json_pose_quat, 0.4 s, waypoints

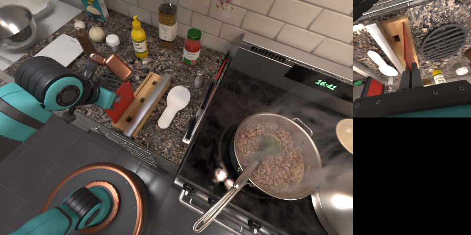R 471 -37 1050, 48 0 -88, 1 100 0, 3. Camera 297 -329 1512, 40 15 -90, 45 -89 5
{"arm": {"position": [0.471, -0.037, 1.050], "rotation": [0.247, 0.004, 0.969, 0.000], "gripper": 0.003}}

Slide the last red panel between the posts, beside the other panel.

{"arm": {"position": [0.473, -0.043, 1.097], "gripper": 0.000}}
